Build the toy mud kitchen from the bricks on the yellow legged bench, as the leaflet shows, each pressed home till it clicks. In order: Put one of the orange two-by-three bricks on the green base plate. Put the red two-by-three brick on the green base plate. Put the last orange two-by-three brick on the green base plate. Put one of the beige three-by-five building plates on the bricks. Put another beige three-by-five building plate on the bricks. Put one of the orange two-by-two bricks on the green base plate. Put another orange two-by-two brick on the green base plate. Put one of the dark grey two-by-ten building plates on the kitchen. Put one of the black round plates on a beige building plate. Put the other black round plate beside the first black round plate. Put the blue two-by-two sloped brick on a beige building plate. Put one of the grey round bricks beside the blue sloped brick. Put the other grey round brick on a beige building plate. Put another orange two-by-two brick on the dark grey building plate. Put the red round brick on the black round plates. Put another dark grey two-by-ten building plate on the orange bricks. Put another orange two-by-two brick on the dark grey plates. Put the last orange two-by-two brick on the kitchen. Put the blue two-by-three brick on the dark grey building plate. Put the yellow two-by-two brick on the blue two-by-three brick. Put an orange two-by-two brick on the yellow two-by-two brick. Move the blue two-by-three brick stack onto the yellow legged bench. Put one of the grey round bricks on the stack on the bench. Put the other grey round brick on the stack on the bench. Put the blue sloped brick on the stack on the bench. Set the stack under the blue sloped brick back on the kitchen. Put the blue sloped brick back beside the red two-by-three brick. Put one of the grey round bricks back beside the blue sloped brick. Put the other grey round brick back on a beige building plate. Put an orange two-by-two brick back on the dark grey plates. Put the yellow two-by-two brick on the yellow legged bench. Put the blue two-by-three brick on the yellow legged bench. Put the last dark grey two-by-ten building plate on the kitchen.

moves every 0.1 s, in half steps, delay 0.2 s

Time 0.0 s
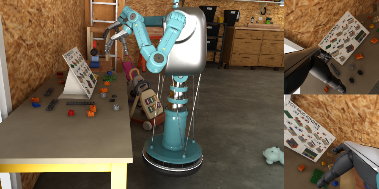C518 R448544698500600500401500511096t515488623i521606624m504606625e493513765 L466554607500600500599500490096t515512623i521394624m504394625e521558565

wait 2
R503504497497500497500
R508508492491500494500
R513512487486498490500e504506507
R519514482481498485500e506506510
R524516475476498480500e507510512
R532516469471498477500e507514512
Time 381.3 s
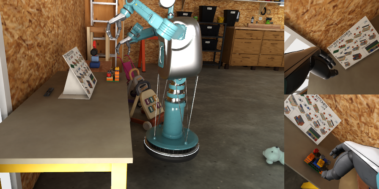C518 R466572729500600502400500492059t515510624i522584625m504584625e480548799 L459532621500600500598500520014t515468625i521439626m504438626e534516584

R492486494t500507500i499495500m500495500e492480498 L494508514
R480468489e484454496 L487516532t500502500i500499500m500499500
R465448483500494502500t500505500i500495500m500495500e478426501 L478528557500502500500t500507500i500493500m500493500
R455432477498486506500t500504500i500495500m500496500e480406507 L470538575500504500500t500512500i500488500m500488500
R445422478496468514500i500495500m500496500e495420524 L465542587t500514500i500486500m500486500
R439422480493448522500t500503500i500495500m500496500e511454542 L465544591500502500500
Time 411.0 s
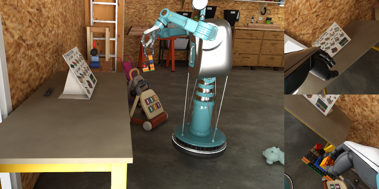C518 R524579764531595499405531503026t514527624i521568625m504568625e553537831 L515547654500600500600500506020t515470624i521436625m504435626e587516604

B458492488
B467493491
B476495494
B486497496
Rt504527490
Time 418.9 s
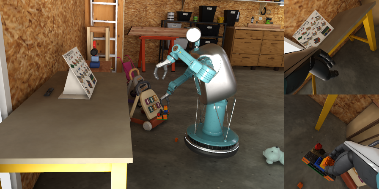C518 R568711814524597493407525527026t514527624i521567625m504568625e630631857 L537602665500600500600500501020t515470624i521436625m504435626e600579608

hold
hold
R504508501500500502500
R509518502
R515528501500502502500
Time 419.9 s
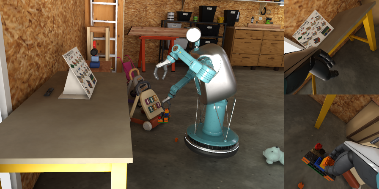C518 R572721814521598494407522529026t514527624i521567625m504568625e634634854 L537602665500600500600500501020t515470624i521436625m504435626e600579608

R528558504503504505500
R529558502503504505500
R527558502t505528490
R529558502501502504500e512520469
R528558504501504506500e511520465
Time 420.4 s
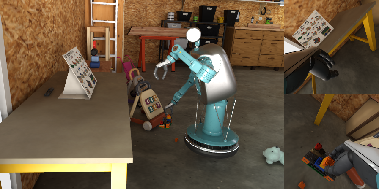C518 R580737815516599495407517532026t514527624i521567625m504568625e640639847 L537602665500600500600500501020t515470624i521436625m504435626e600579608

R529558504501504506500e512522459
R528558504503504505500e510524453
R527558502503504505500e508526449
R527556502503504505500
R525552503501502506500
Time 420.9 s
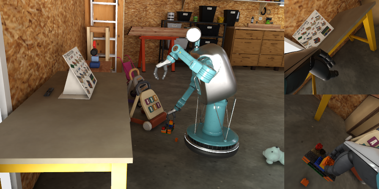C518 R587752816512599496407512535026t516527624i521567625m504568625e643645836 L537602665500600500600500501020t515470624i521436625m504435626e601579608

R521544502501502504500
R516534501503502504500
R510520500
R506510501
R502506502
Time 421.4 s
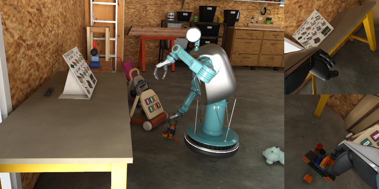C518 R592764817508600497407509537026t516527624i521567625m504568625e642650824 L537602665500600500600500501020t515470624i521436625m504435626e600579608

R502506500t502528490
R502504500
hold
R500500502
hold
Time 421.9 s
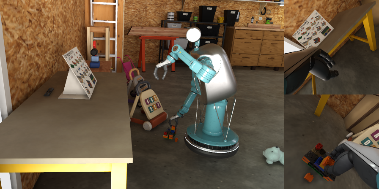C518 R593766817508600497407508537026t516527624i521567625m504568625e641651821 L537602665500600500600500501020t515470624i521436625m504435626e600579608

hold
hold
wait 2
R504504499500496502500
R507510496498494502500
R507514494498496502500
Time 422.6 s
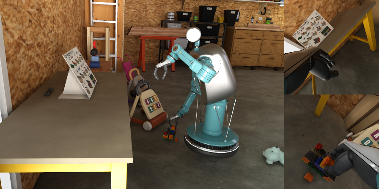C518 R593766817508600497407508537026t516527624i521567625m504568625e641651821 L537602665500600500600500501020t515470624i521436625m504435626e600579608

R505516497
R504516499
R504514499
R505508497
R507504496
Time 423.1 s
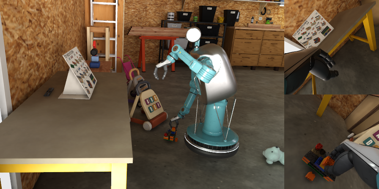C518 R595770816507600497406507534026t516527624i521567625m504568625e636653819 L537602665500600500600500501020t515470624i521436625m504435626e600579608

R507502496
R508500498
R508498498
R510496498
R509496496
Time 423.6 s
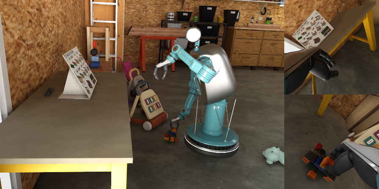C518 R596771815507600497406507534026t516527624i521567625m504568625e635653817 L537602665500600500600500501020t515470624i521436625m504435626e600579608

R509496496
R509496496
R509496496500498500500
R510498498
R510498498
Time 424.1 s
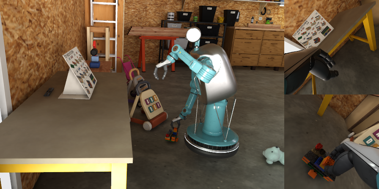C518 R599771815507600497406507534026t516527624i521567625m504568625e638653818 L537602665500600500600500501020t515470624i521436625m504435626e600579608

R509496496
R509496496
hold
R504498499
R502498500
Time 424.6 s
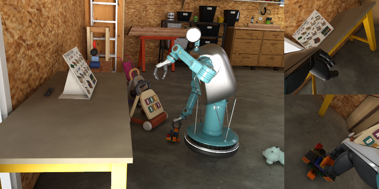C518 R601770814507600497406507534026t516527624i521567625m504568625e640652818 L537602665500600500600500501020t515470624i521436625m504435626e600579608

Rt501528490
hold
hold
hold
hold
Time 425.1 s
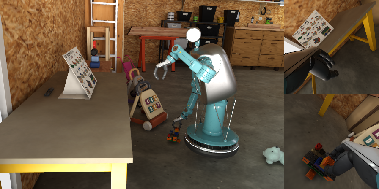C518 R602770814507600497406507534026t515527624i521567625m504568625e641652818 L537602665500600500600500501020t515470624i521436625m504435626e600579608

hold
hold
R504500497500502500500
R507502496500504500500
R511502496500504502500
R511502494500504502500
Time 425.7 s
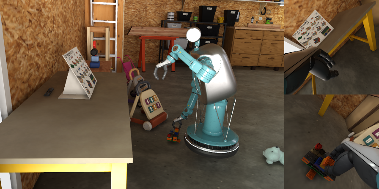C518 R602770813507600497406508534026t514527624i521567625m504568625e641652818 L537602665500600500600500501020t515470624i521436625m504435626e600579608

R511502494
R507502496500502500500
R504502499
R502502500
R502500500
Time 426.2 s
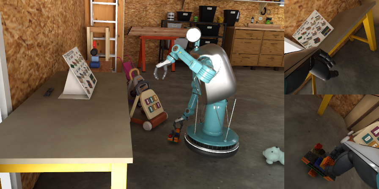C518 R605771812506600497407507537026t514527624i521567625m504568625e641652816 L537602665500600500600500501020t515470624i521436625m504435626e600579608

Rt504528490m500489496
hold
hold
hold
hold
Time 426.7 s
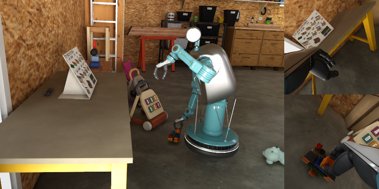C518 R605771812506600497407507537026t515527624i521567625m504568625e641652816 L537602665500600500600500501020t515470624i521436625m504435626e600579608

hold
hold
R500500502
hold
R500500502
R500500502
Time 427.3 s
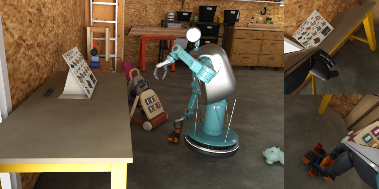C518 R605771812506600497407507537026t515527624i521567625m504568625e641652816 L537602665500600500600500501020t515470624i521436625m504435626e600579608

R500500502
hold
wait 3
R500500500
hold
R500502498
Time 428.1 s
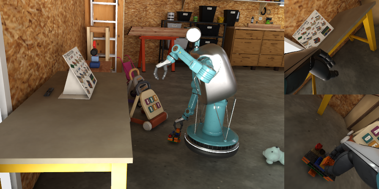C518 R605771813506600497407507537026t515527624i521567625m504568625e640652816 L537602665500600500600500501020t515470624i521436625m504435626e600579608

hold
R500502500
R500502500
R500502500
R500504500
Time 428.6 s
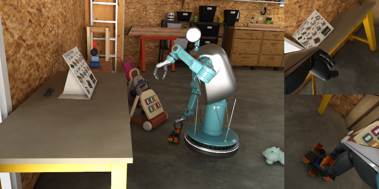C518 R605772813506600497407507537026t515527624i521567625m504568625e639653816 L537602665500600500600500501020t515470624i521436625m504435626e600579608

hold
hold
hold
R504506499
R504508499
R504508499
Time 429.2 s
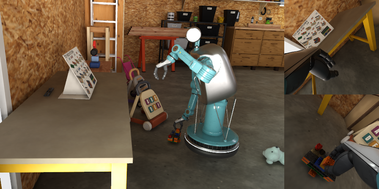C518 R605772813506600497407507537026t515527624i521567625m504568625e639653815 L537602665500600500600500501020t515470624i521436625m504435626e600579608

R506510499
hold
R508510498
hold
hold
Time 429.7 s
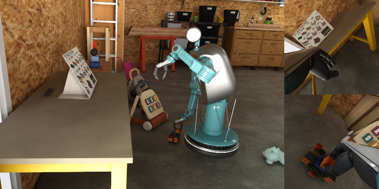C518 R605773813505600497407506537025t515527624i521567625m504567624e637653814 L537602665500600500600500501020t515470624i521436625m504435626e600579608

Rm500491498
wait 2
R509504496
R507500496
R506498499
R502496500
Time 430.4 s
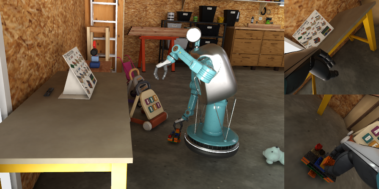C518 R605773813505600497407506537025t515527624i521567625m504567624e637654814 L537603665500600500600500501020t515470624i521436625m504435626e600579608

R502494500
R500492502
hold
R500498500
hold
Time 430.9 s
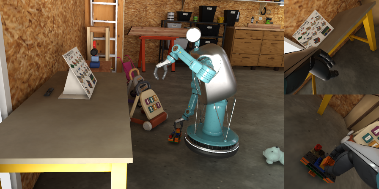C518 R605771813506600497407507537026t515527624i521567625m504568625e640653816 L537602665500600500600500501020t515470624i521436625m504435626e600579608

hold
hold
R500498500502500502500
R500498498503500504500
R502500498501498504500
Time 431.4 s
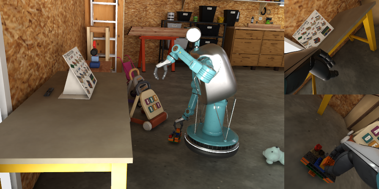C518 R605771813506600497407507537026t515527624i521567625m504568625e640653816 L537602665500600500600500501020t515470624i521436625m504435626e600579608

R500500500501498506500
R500498500501498506500
R500498498501498506500
hold
R500500498503500503500
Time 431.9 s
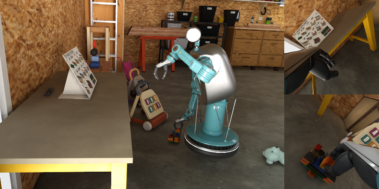C518 R605771812502600498407503536026t515527624i521567625m504568625e639653815 L537602665500600500600500501020t515470624i521436625m504435626e600579608

R500502498
hold
R500502502
hold
hold
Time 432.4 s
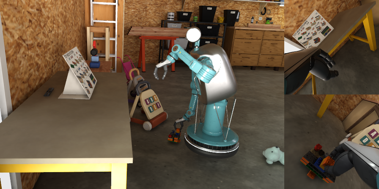C518 R605771812500600500407500536026t515527624i521567625m504568625e638653813 L537602665500600500600500501020t515470624i521436625m504435626e600579608

hold
hold
hold
hold
R500500500
R500502500
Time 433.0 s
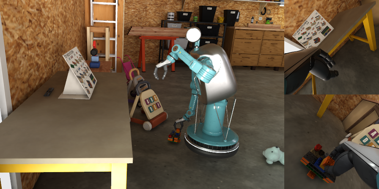C518 R605772812500600500407500536026t515527624i521567625m504568625e637654813 L537602665500600500600500501020t515470624i521436625m504435626e600579608

Rm501490496
hold
R500502500
hold
R500502500
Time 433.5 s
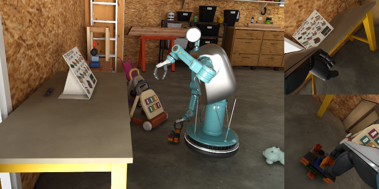C518 R605772812500600500407500536026t515527624i521567625m504568625e637654812 L537602665500600500600500501020t515470624i521436625m504435626e600579608

hold
R500502500
hold
hold
hold
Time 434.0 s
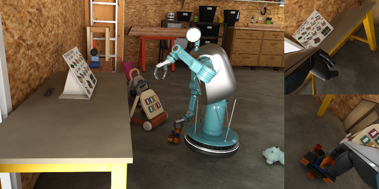C518 R605772812500600500407500536026t515527624i521567625m504567625e635654811 L537602665500600500600500501020t515470624i521436625m504435626e600579608

R502500500
R502498500
R500496500
R500496500
R500496500
R500498498
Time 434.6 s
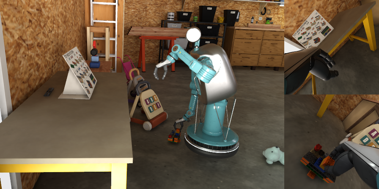C518 R605772812500600500407500536026t515527624i521567625m504567625e636654812 L537602665500600500600500501020t515470624i521436625m504435626e600579608

hold
hold
R500500500
R500502500
hold
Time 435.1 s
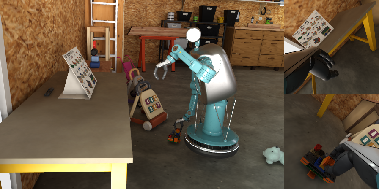C518 R605772812500600500407500536026t515527624i521567625m504567625e637654813 L537602665500600500600500501020t515470624i521436625m504435626e600579608

R500502500
R500502500
R500502500
hold
hold
